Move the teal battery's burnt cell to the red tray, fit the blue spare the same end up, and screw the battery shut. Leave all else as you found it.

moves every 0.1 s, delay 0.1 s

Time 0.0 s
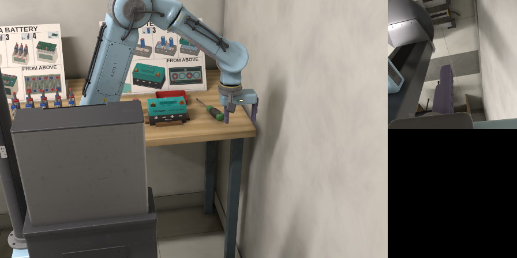C531 R526675546499600500598501519072e461582524

hold
R500498500
R500493500e500493500
R500485500e501485500
R500479500e500479500
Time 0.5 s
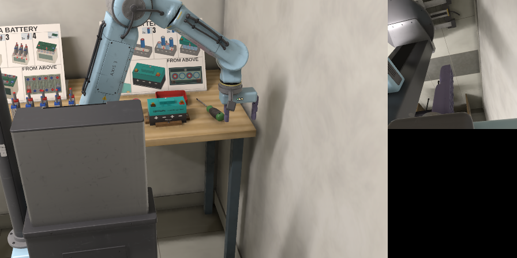C531 R526673546499600500598501519072e461581524

R500475500e498478500
R500475500e498479500
R500479500e500480499
R500481500e501480500
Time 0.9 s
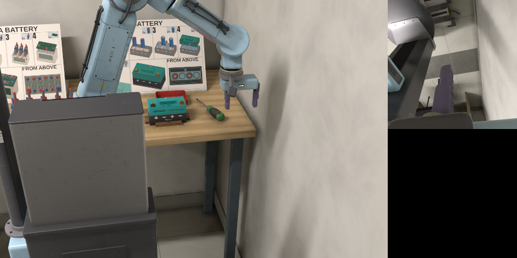C531 R526663546499600500598501519072e461571523

R500479500e500479500
R500479500e500479500
R500480500e500480500
R500481500e500480500
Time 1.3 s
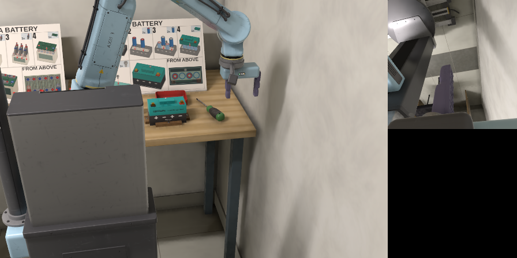C531 R526655546499600500598501519072e461562523

R500480500e500480500
R500481500e501480500
R500485500e502480501
R500491500e503486502
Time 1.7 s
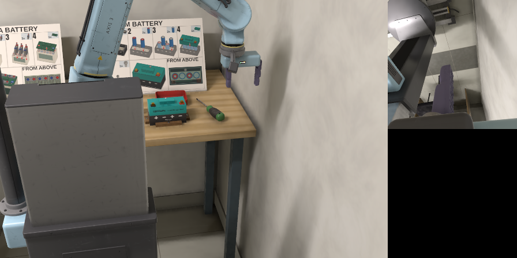C531 R526645546500600500598501519072e461553523

hold
hold
hold
hold
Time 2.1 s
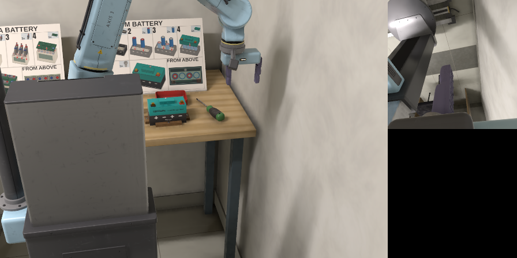C531 R526644546499600500598501519072e462550524

hold
R499509501497512502500
R497520502493525504500
R495527504491534505500
R491530505489539505500
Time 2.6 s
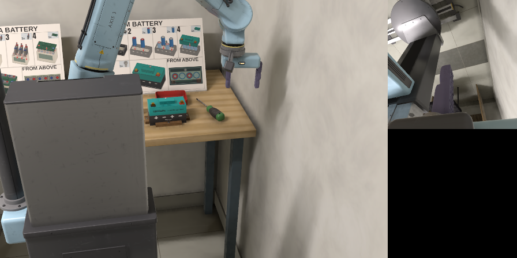C531 R526648547496600495600504501072e464551527

R488532509488542506500
R486531515489544508500
R483530523490545510500
R481530531491545511480
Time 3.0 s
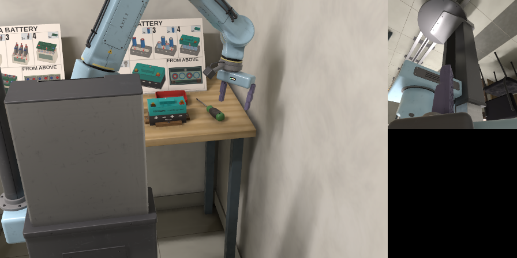C531 R522659550483598486586507449072e473558539

R481528541493544513500
R482525549496544515500
R486522557499543516500
R491519564502542516500
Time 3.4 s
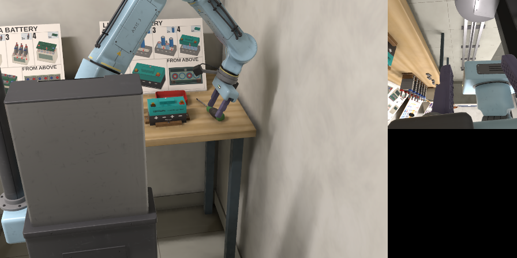C531 R513673568455589497524509403052e482569553

R498515569504541517500
R505512571506540517500
R514510570506539516500
R520511569507538516500
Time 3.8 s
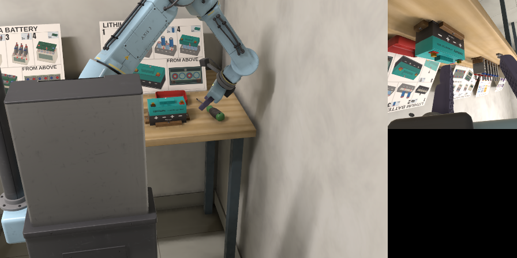C531 R511680596443576532462510408052e489581562

R525516563508537515500
R527523554508535514500
R522528536508527511500
R515530519507519507500
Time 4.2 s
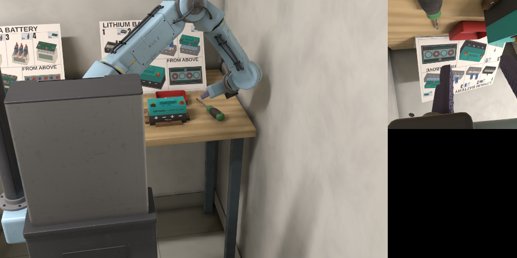C531 R521688623455559566418502442052e495595571

R508526507506511503500
R503519502504506501500
R501510500
hold
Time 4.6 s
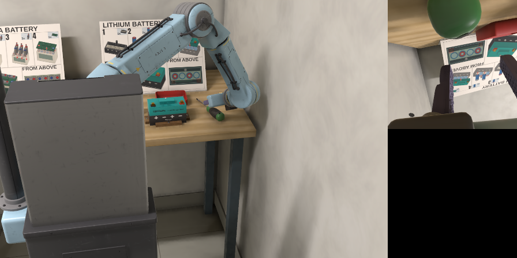C531 R525699629464551579409500459052e500606573

hold
hold
R505509499501502500500
R508518500501503500500
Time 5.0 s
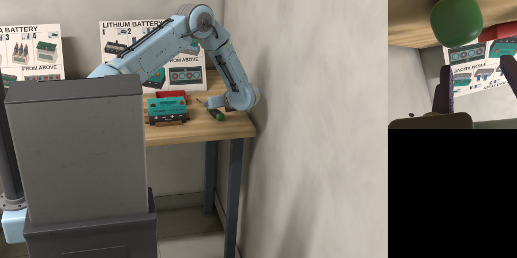C531 R525700629465550579409500460052e500606573

R506523500500502500500
R501521500500501500500
R497516499
R496511498
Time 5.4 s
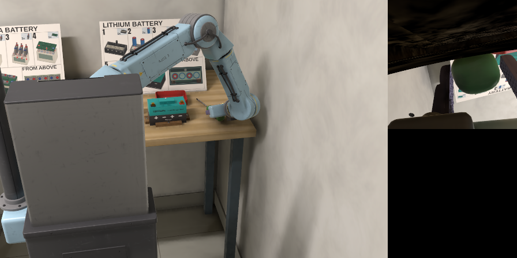C531 R527709628468550580407500462052e503614574

R497505499
hold
hold
R500500500500500500466
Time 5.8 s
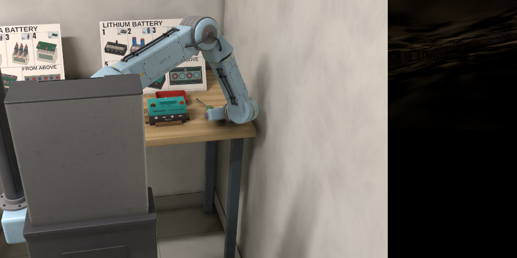C531 R526711628468550580407500463052e504616574

hold
hold
hold
hold
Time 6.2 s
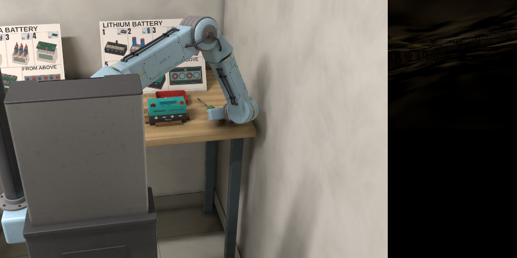C531 R526711628468550580407500462034e504616574

R500500500
hold
hold
R500483499499500500500
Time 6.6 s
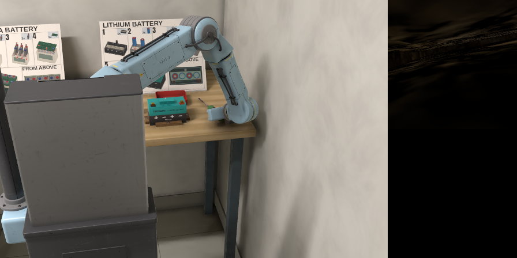C531 R526711628468550580407500462032e504616574

R498465498498501500500
R493451495494501499500
R487449491489502497500
R479446487481503496500
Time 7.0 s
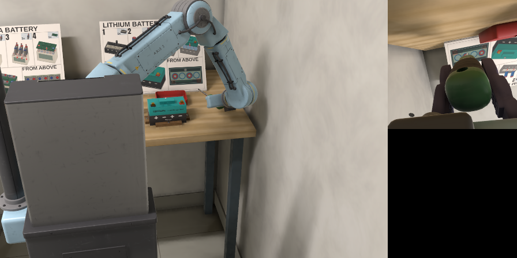C531 R524696626469555577407499464032e498603573

R472446484474505495500
R470452486472506494500
R470459489473506494500
R470464492473505495500
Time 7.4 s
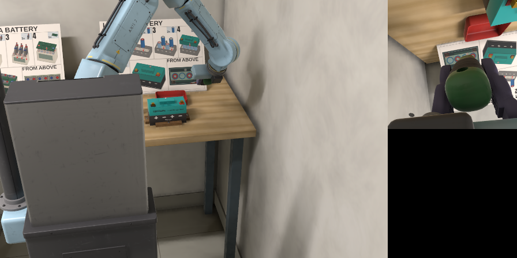C531 R514676621478579558405495471032e472577573

R470467496473505495500
R470469500474505494500
R470471502474505494500
R468472503472506494500
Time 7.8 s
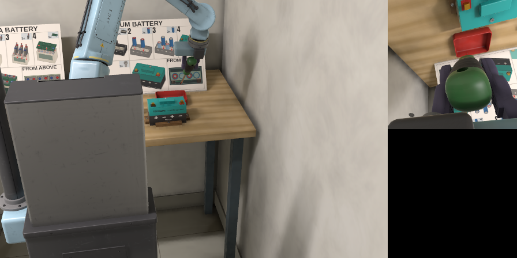C531 R499660618490597520402493481032e447568574

R465474506468506493500
R463477509466506492500
R465488511469507492500
R471503510474506494500
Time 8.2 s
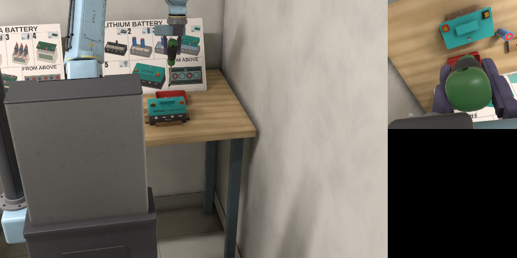C531 R486650620498598481400496491032e428573581

R482514507483504496500
R493519503
R499513500498500500500
hold
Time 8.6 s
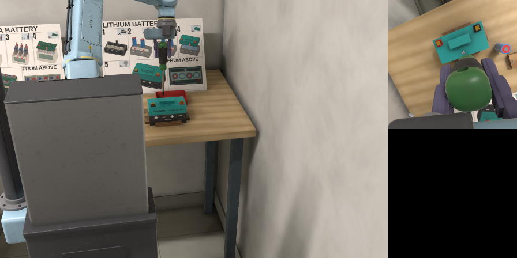C531 R478655623503590457400502497032e422584590

hold
hold
R503502500500500499500
R506505500500500498500
R504506500
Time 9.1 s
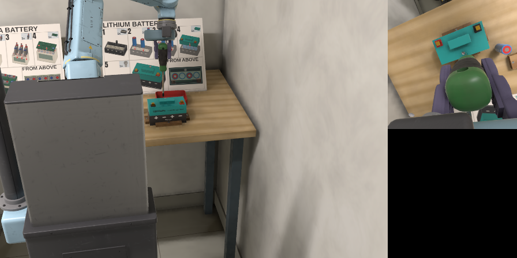C531 R479656623503590456400502497032e422585590

R501505500
R501507500
R501509500
R500509500
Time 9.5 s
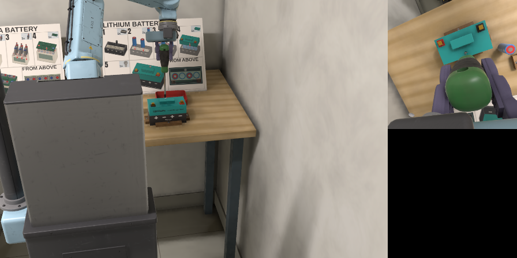C531 R480657623503590456400502497032e423586591

hold
hold
R500503500
R500498500
R500497500
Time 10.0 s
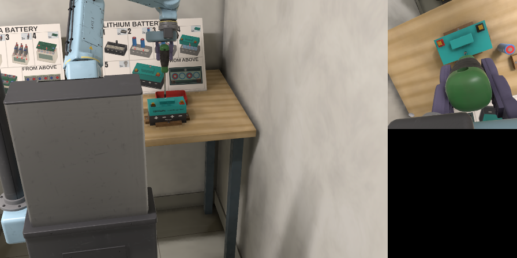C531 R480657623503590456400502497032e423586591

hold
hold
hold
R500503500
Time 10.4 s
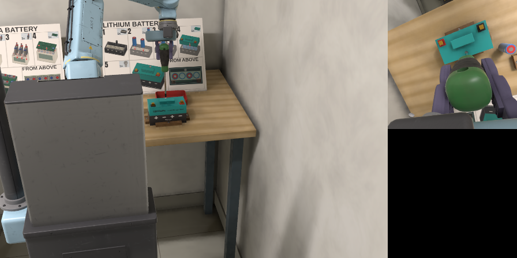C531 R480656623504590456400503497032e422585591

R500507500
R500508500
R500506500
hold
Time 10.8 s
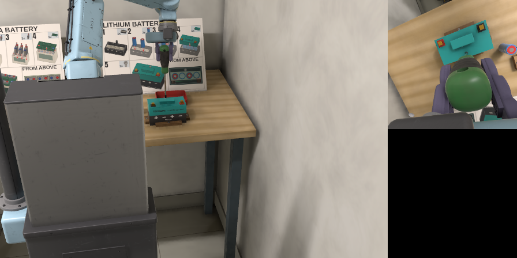C531 R480657623504590456400503497032e422586591

hold
R500505504501476499500
R500505507501452499500
R498504509500442499500
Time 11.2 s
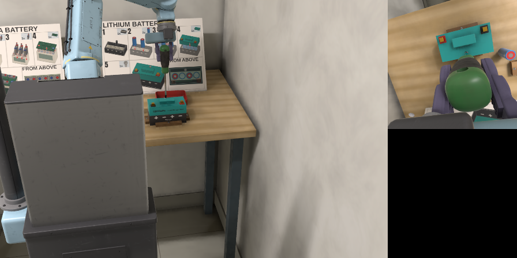C531 R480657624509590457401502484032e421585590

R498504510500441500500
R496504509500441500500
R494504507501441500500
R493504506500441500500
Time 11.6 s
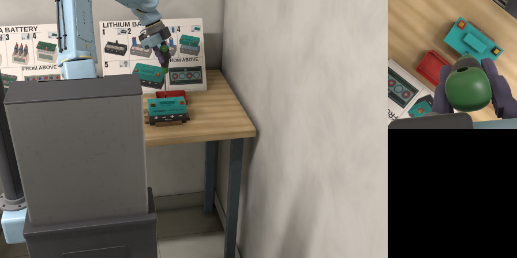C531 R479657627539590479448503415032e415575580

R492504505500442500500
R491504504500446500500
R492503502501450501500
R493503501501457501500
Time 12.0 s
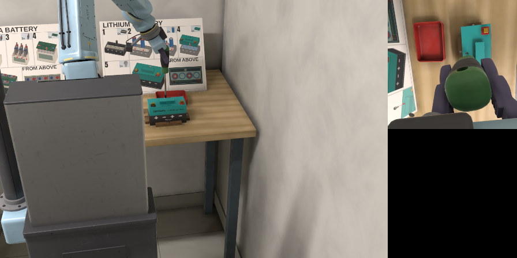C531 R476658628542589515530502405032e421562566

R494503499501465501500
R494503499501470501500
R495503499500471501500e532494486
R496503499500472501500e532496487
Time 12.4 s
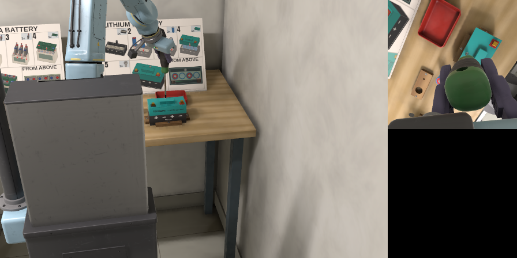C531 R473658628526590536579502438032e435556557

R496503498501473501500e533498487
R497503497501474501500e534500487
R497503498500475501500
R497503498500475500500e531503490
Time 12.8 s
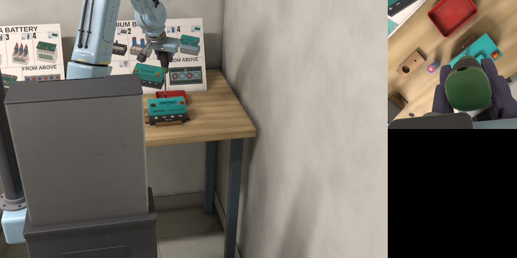C531 R472658627509590543596503473032e448555551

R498502497501474500500e529504491
R499502497501473500500
R499502497500471500500
R500502496500471500500
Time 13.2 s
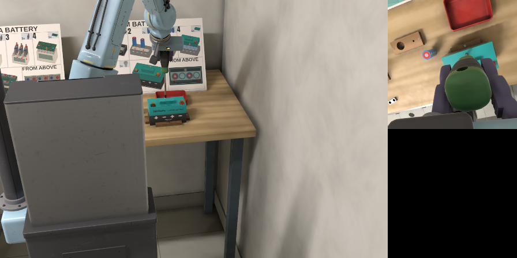C531 R471658625494590544600503507032e461556546

R500502495500466500500e533512495
R501502494500457500500e537516497
R503502493500450500500e540521501
R505502493501446500500
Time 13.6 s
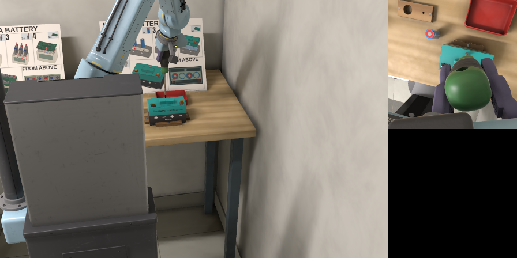C531 R471658623470590531577504564032e475561544

R506502494501444499500
R507503495501443499500
R507503497501449500500
R505503499501470500500
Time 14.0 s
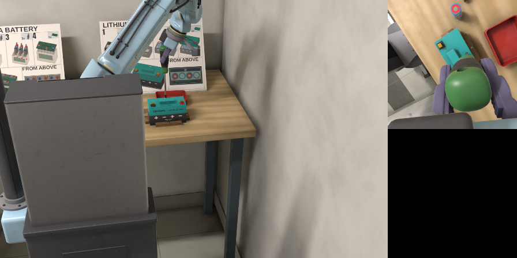C531 R474658620456590499505504600032e489572549

R502503500501489500500
hold
hold
R500497500
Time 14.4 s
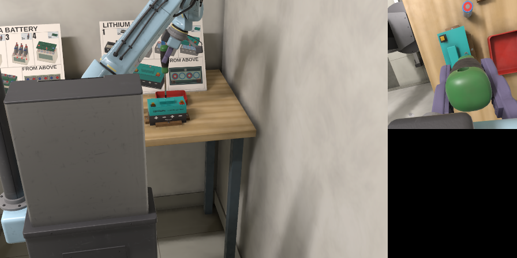C531 R475658620457590491488503599032e492576552

R499493500500504499500
R496492502500523500500
R493496503500543500500
R493499504500555501500
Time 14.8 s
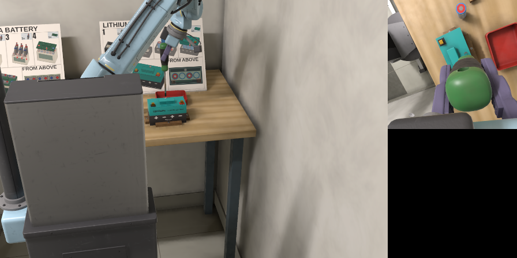C531 R473656621456590501511504599032e490573550

R494499506500557501500
R496499507500555500500
R497500507500552500500
R498500507500544500500
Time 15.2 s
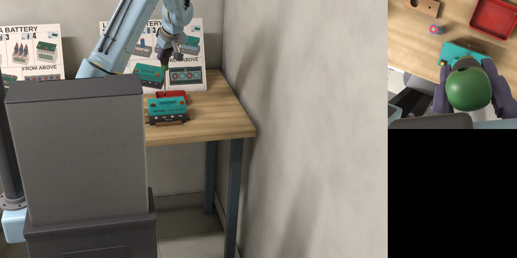C531 R471656623471590533580504560032e478562543

R500500506500536500500
R500499505500530500500
R500500504500529500500
R501500504500528500500
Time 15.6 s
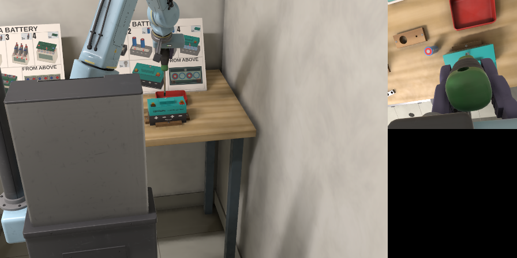C531 R471656625492590544599504510032e463556544

R501500503499526500500e470497510
R502500503499526500500e471498511
R501500504500527500500e471499512
R501500504500527500500e471501513
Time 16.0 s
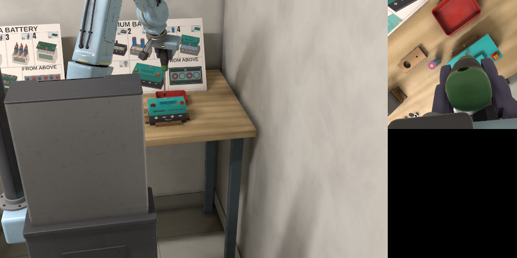C531 R472656627509590543595504470032e450554548

R502500503500526500500e471503514
R503500503500527500500e472504514
R504500502500528500500e475505515
R504501501499528500500e475507516
